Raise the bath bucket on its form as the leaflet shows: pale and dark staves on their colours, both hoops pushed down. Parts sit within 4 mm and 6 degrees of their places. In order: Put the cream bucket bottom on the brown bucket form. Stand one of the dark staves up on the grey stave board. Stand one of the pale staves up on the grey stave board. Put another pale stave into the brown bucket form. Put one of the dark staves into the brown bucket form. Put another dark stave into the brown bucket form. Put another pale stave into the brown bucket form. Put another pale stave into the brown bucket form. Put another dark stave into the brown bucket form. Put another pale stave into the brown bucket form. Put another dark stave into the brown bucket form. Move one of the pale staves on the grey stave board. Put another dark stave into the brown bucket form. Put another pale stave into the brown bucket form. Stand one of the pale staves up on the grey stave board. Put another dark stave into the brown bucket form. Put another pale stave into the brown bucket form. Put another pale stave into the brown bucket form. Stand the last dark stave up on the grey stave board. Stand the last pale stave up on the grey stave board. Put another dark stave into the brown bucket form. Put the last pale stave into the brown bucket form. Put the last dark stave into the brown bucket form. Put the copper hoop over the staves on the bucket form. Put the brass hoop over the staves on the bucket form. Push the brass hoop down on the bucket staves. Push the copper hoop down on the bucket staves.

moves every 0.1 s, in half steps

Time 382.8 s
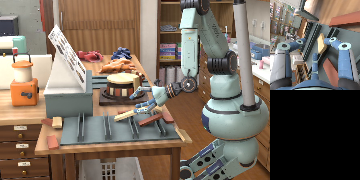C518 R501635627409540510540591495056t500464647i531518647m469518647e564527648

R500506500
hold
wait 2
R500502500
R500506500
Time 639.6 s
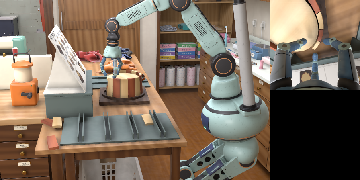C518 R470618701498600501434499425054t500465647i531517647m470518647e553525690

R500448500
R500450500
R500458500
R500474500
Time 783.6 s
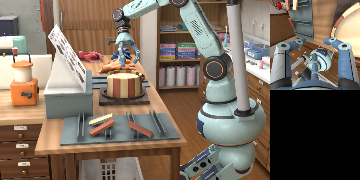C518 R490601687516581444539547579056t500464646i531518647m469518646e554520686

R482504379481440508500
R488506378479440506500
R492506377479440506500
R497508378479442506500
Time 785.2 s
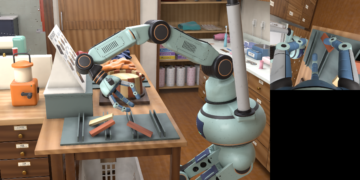C518 R496624593578559479441580509056t500464646i531518647m469518646e522556641

R501554494
R500532500
R500514502
hold
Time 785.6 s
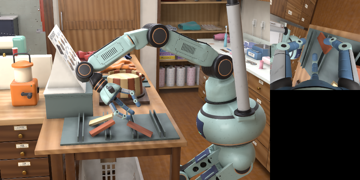C518 R496630592578559479441580509056t500464646i531518647m469518646e520559640

R498500500
hold
R500500500
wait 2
R496510501
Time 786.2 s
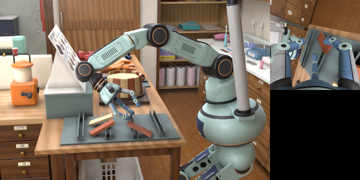C518 R496630592578559479441580509056t500464646i531518647m469518646e520559640

R492520502
R492526502498500502500
R494526501
R496520501
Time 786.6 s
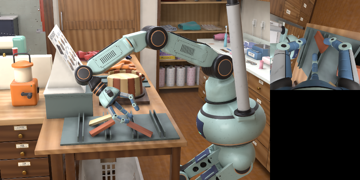C518 R495635593577560478440580508056t500464646i531518647m469518646e519562640

R498512498
hold
R500500500
hold
hold
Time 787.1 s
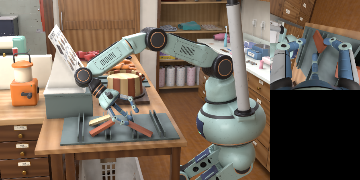C518 R494636593577560478440580508056t500464646i531518647m469518646e518563640

hold
R500504500
R500508500
R498510498
R498510498
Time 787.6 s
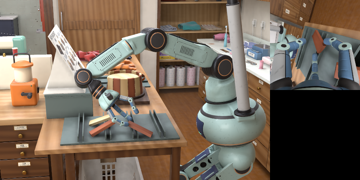C518 R494637593577560478440580508056t500464646i531518647m469518646e518564640

R500510498
R500510500
hold
hold
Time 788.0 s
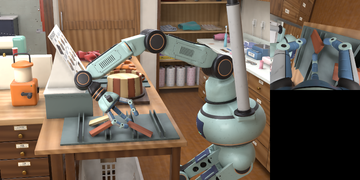C518 R494639592577560478440580508056t500464646i531518647m469518646e518566639

Rt500505500i495497500m505497500
Rt500511500i490494500m510494500
Rt500511500i490494500m510494500
Rt500503500i498499500m502500500
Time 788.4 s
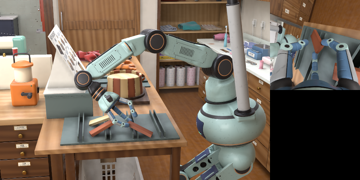C518 R494639592577560478440580508039t500473646i524513647m476513647e518565639

Rt500501499i495498498m505498498
Rt500504498i491496496m509496496
Rt500507497i488494495m512494495
hold
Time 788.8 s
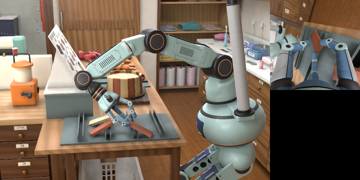C518 R494639592577560478440580508034t500477645i523511646m477511646e518565639

hold
hold
hold
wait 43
R507486497505500513500
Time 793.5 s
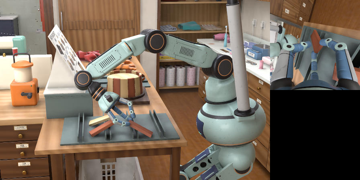C518 R494639592575563479437578509031t500480643i523509646m477510645e519563639

R517472495508500529500
R527462493510500543500
R533460492514500548500
R537462491514500552500
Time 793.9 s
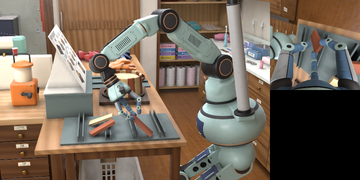C518 R500632591553583485418555514031t500480643i523509646m477510645e531544641

R537466491512500551500
R533472492511500545500
R527480493509500535500
R515490495506500519500
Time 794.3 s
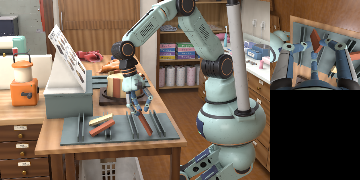C518 R506627589526596492405527517031t500480643i523509646m477509645e547527644

hold
hold
R500500500500500500500
R500500500
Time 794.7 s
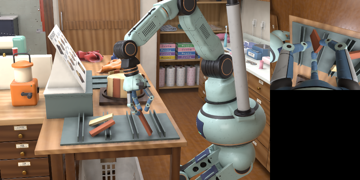C518 R506627589525596492405526518031t500480643i523509646m477509645e549526644

hold
hold
hold
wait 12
R500486500
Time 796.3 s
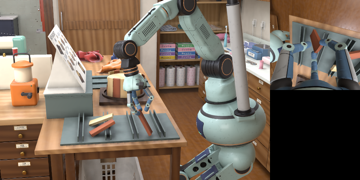C518 R506627589525596492405526518031t500480643i523509646m477509645e549526644

R500472502
R496458513500498502500
R490450531503496504500
R479446557503490506500
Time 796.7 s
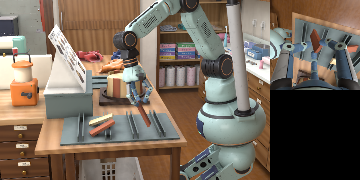C518 R504618594523597494404524515031t500480643i523509646m477509645e551524647

R469444579502486510500
R465448590502484512500
R465456592504484511500
R462470597504484509500
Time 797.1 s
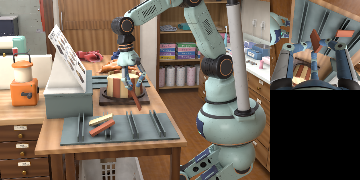C518 R496607613516599497401516504031t500480643i523509646m477509645e557518656

R459486602502484510500
R458496606502484512500
R460498606502484512500
R459500604502484512500
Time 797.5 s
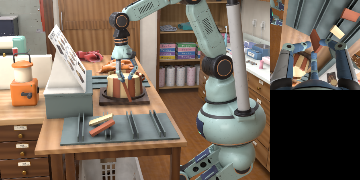C518 R487606636508600498401508492031t500480643i523509646m477509645e560516663

R460500606502484512500
R460500606502484512500
R459500604502484512500
R457500604500484512500
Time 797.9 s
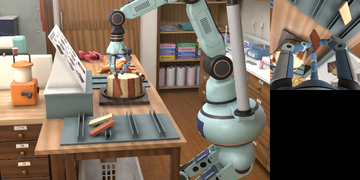C518 R478606659500600499402500480031t500480643i523509646m477509645e560515668

R460500606500484512500
R460504608500484512500
R460508606500484512500
R459520602500484512500
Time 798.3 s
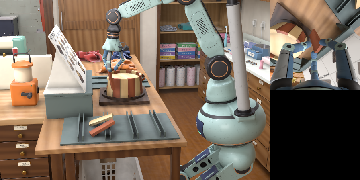C518 R469607682492600497405491469031t500480643i523509646m477509645e557517673

R460534599498484513500
R462542595498484513500
R465544590498484511500
R476538566500488508500
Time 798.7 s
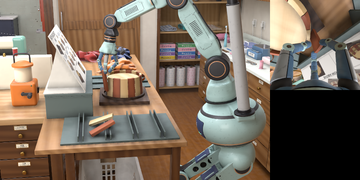C518 R461616702485599494411484458031t500480643i523509645m477509645e549522680

R487528539
R497516517500498502500
R501508504
hold
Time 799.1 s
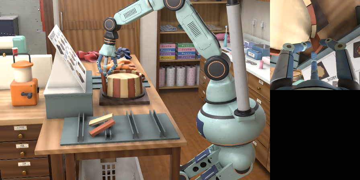C518 R461619705484598493412482457031t500480643i523509645m477509645e547524683

hold
hold
R500500500
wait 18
R502502502
R505504503502500500500
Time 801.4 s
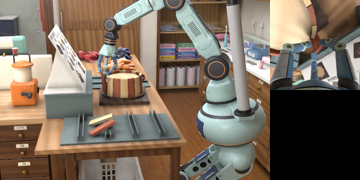C518 R461619705484598494412482457031t500480643i523509645m477509645e547524683

R507504505502498498500
R507504505501498496500
R507506505501498496500
R507504503503498495500
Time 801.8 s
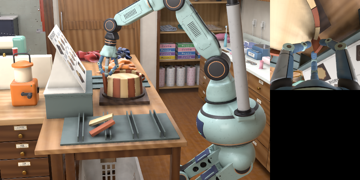C518 R463621706486599495412485455031t500480643i523509646m477509645e547524683

R504502501504498491500
R502502500508500486500
R500502500507500484500
R500500500508500486500
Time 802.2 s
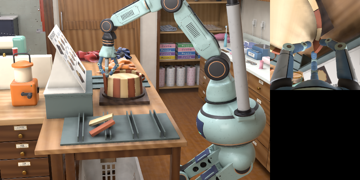C518 R463621707496600499411496454031t500480643i523509645m477509645e544526683

R500502500506500491500
R500506500505500493500
R500508500
R500508500
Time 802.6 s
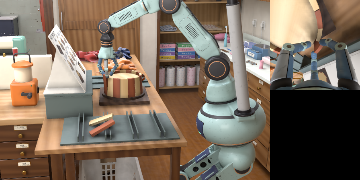C518 R463622707500600502411501454031t500480643i523509645m477509645e541527683

R502508500
R500508500
R500508498
R500508498
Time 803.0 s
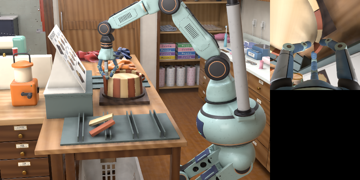C518 R463624706500600502411501454031t500480643i523509645m477509645e541528683

R500508500
R500508500498500502500
R500500500500500500500
hold
